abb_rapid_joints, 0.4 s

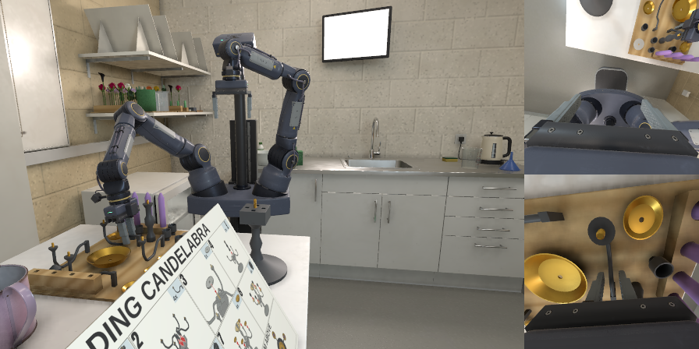R joints 27 44 22 83 -32 56 103, 537 -296 934, 2 15 -99, -99 11 0, 26. L joints -45 15 9 75 -15 106 52, 309 16 1318, 0 0 -100, 0 -100 0, 110. Torso joints 574. Base. Camera 1436 192 1330, -98 -6 -20, -6 100 -1
T_ROB_R: MoveAbsJ [27.0,44.1,22.1,82.6,-32.0,56.2,103.3], vmax, fine, tool0;
T_ROB_R: g_MoveTo 25.8;
T_ROB_L: MoveAbsJ [-45.3,15.3,9.0,74.6,-14.5,106.4,52.2], vmax, fine, tool0;
T_ROB_L: g_MoveTo 110.0;
Set_torso [574.5];
Set_base [0.0,0.0,0.0];

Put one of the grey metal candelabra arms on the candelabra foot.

T_ROB_R: MoveAbsJ [26.9,44.1,22.1,82.6,-31.9,56.2,103.4], vmax, fine, tool0;
T_ROB_R: g_MoveTo 0.0;
